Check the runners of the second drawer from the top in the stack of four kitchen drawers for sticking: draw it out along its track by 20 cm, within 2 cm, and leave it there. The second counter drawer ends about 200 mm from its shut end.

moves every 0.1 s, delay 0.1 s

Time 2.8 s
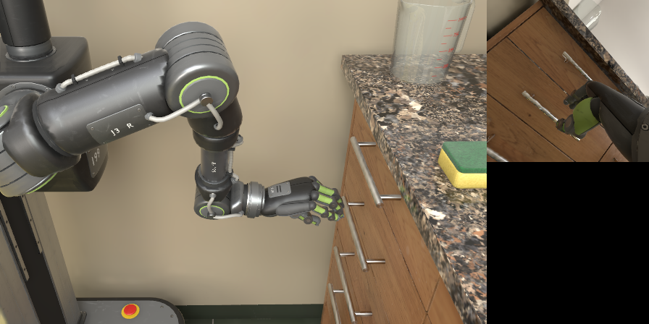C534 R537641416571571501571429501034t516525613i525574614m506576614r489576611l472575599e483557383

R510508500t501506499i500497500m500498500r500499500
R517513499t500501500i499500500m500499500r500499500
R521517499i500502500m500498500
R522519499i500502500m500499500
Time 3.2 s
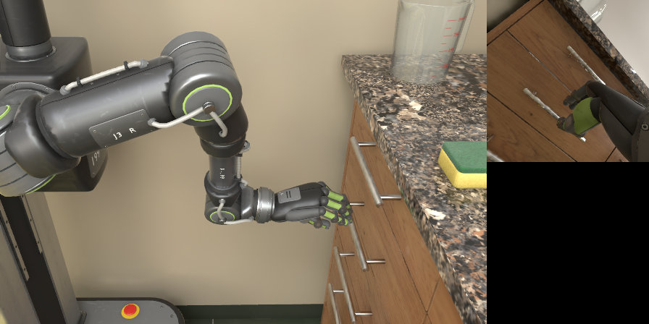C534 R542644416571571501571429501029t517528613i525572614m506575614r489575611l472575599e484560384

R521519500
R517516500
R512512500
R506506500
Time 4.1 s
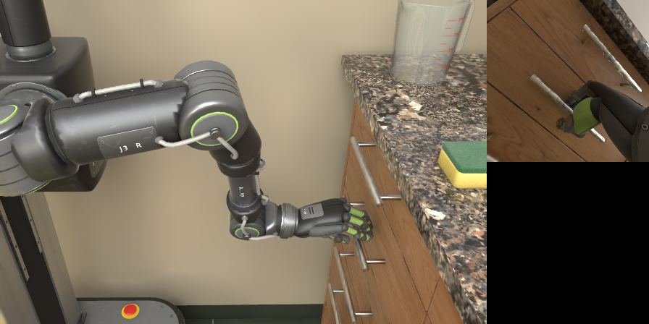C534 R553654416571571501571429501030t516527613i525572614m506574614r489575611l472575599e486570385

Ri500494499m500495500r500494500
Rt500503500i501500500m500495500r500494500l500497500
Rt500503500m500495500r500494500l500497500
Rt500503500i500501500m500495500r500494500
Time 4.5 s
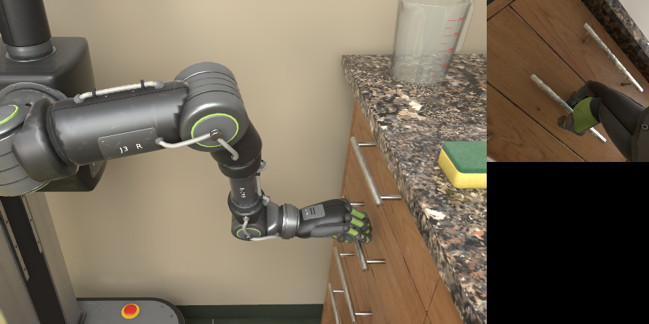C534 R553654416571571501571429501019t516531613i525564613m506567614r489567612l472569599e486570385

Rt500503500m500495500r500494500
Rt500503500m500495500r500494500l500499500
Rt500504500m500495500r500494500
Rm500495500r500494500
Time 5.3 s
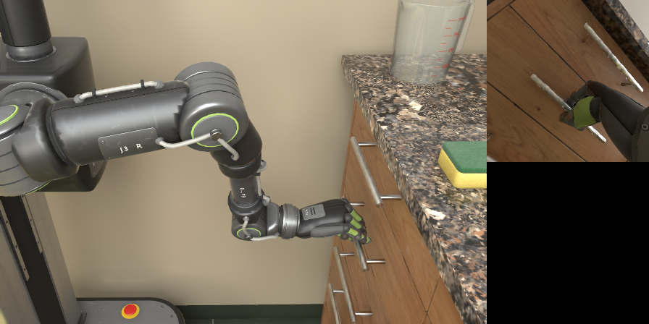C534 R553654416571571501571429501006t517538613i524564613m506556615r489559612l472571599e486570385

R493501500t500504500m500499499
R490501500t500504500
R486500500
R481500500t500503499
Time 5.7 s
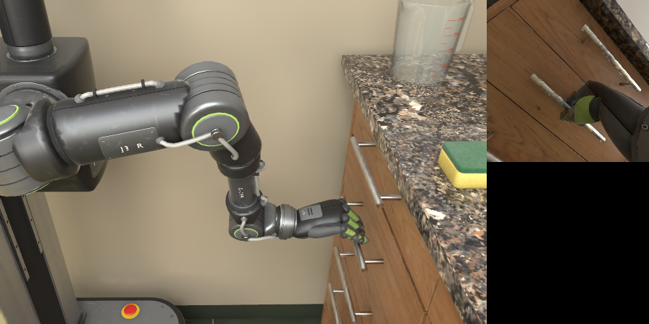C534 R552654415571571501571429501003t516543613i525566613m507558615r489561612l472572599e486570385

R473500500t501508497i500495499m500495498r500495499
R467501501t503522490i499487497m499491496r500493498l500499500
R461501501t505534481i498481494m499487494r500491497
R458501500t507537477i498481493l500499500
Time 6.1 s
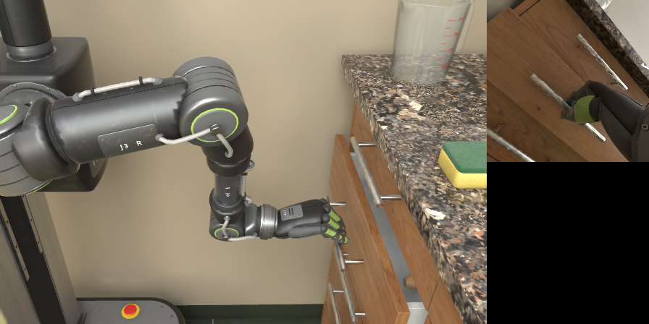C534 R542654415571571502571429501000t516545613i525563613m507557615r489560612l472571599e486568385

R456500500m498488494
R456500500i499484495
R457500500i499485495
R459500499
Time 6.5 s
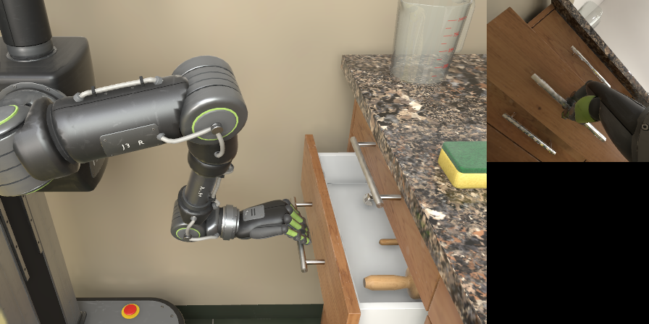C534 R526654415571571502571429502000t515546612i524562612m504556614r489560612l472570599e485569387

R462500499i498481494m502489495
R466500499
R473500499
R478500499
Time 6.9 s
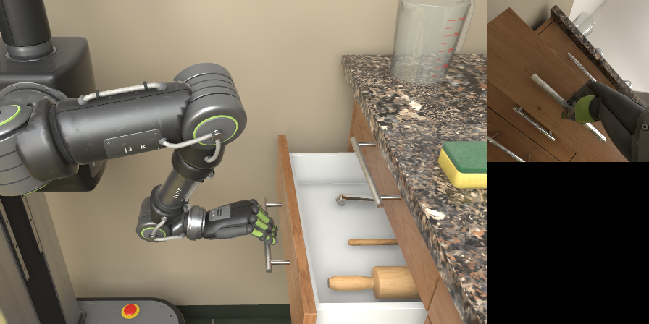C534 R511654415571571502571429501000t515546612i522563613m505556614r489559612l472570599e485572390

R484500499
R489500499
hold
hold
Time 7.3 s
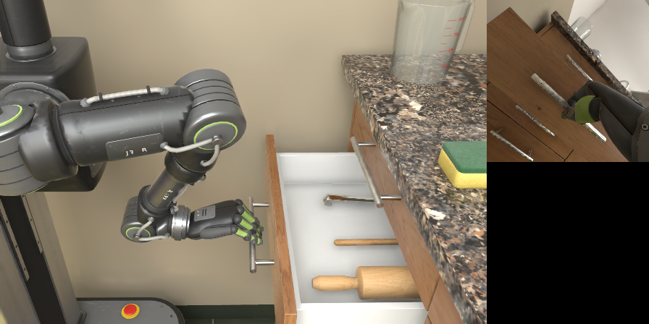C534 R504654415571571502571429502000t515546612i522563613m506556614r489559612l472570599e485575391

hold
R497500499t507528485i501485495m500492496r500494498
R496500499t502510496i501495499m500497499r500498499
R496500499t500499500i500501500m500501500r500501500
Rt499499500i499501500r500501500l500502500
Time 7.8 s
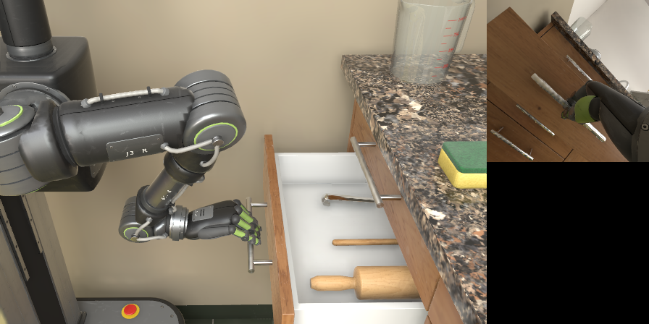C534 R503654415571571502571429502000t515545613i523564613m506557615r489560612l472570599e485576391

Rt499498499i499501500m500501499r500501500l500503500
Rt500499499i499501500m500502499r500502500l500503500
R498500500t500493499i499505500m500507499r500503499l500505499
R497499500t501485500i501514501m500511500r500507499l500511498
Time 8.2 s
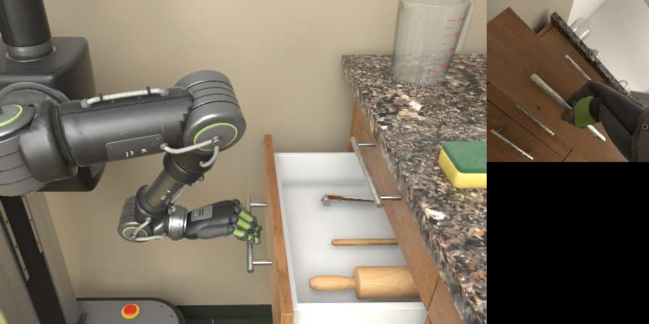C534 R503654415571571501571429501004t515543612i522566613m506560614r489563612l472573599e485576391

R496498501500497500500t501481501i501522500m500520500r500511500l500515496
R495496503500494500500t501480501i503525498m500520500r500517500l499517495
R492494507500489500500t501484501i503515498m501516500e499491500
R488492511500485500500i502505499r499513500e499492498
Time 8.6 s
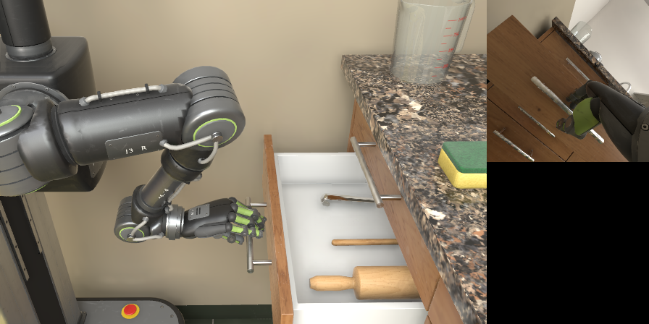C534 R501652415570571506571429505046t516522613i523588613m506580614r489577612l472589595e485574392

R483490512500483500500i501499500l500502499e499492497
R479490513500482500500i500499500m500501500r500504500e499492498
R476490514500481500500i500499500l500499500e501493493
R475491515500482500500t500499500l500498501e501497492
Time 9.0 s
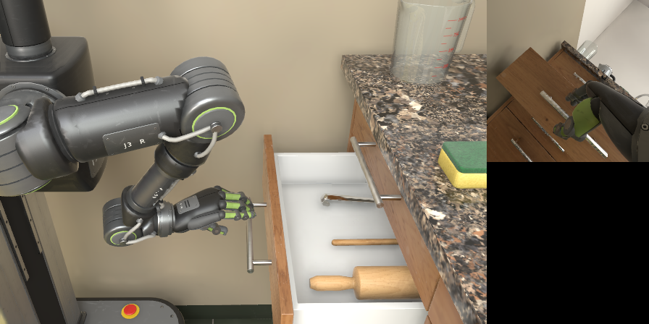C534 R495649420567571520568430521054t516515613i524585613m507586614r488586612l471591594e485571392

R473491515500482500500l500498501e502497490
R472492514500483499500l500498501e502499492
R478495511501487499500l500498501e502500494
R485497508501492500500e501500496
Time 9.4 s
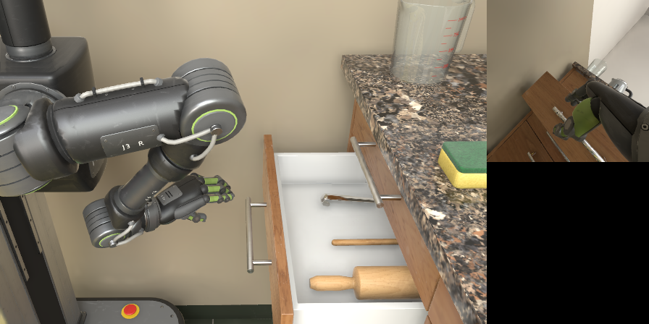C534 R482644427560571538559429539054t516515613i524583614m506586614r489586611l472588596e485570389

R492499505500496500500e501498497
R496501502500498500500
hold
hold
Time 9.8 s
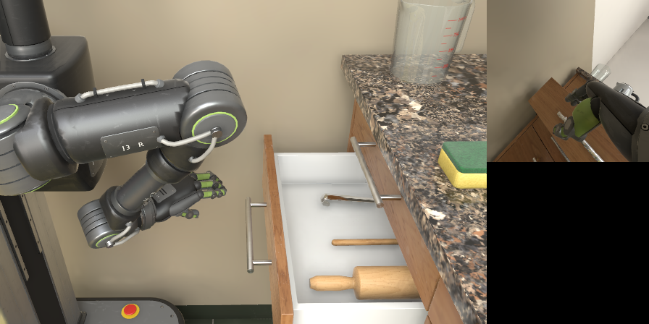C534 R479644429557571541557429542054t516515613i524583614m506586614r489586611l472586596e486571388

hold
hold
hold
hold
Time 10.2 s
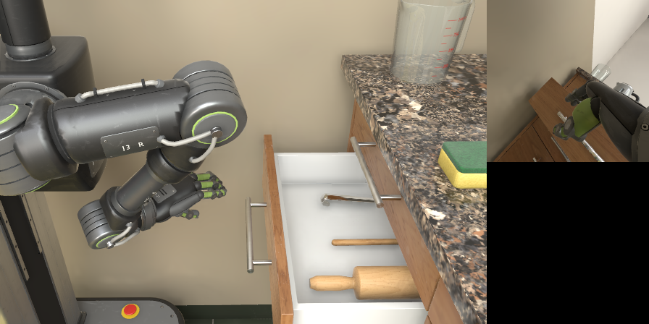C534 R479644429557571542557429542054t516515613i524583614m506586614r489586611l472586596e486571388

hold
hold
hold
hold
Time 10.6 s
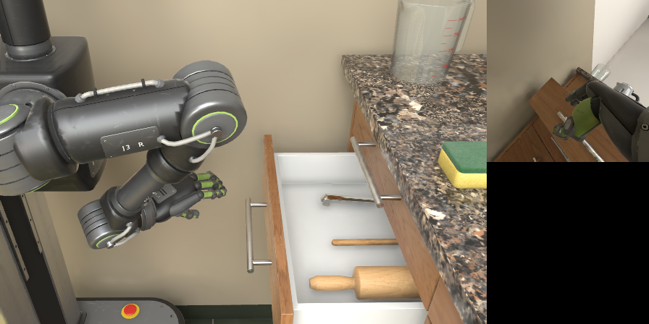C534 R479644429557571542557429542054t516515613i524583614m506586614r489586611l472586596e486571388

done
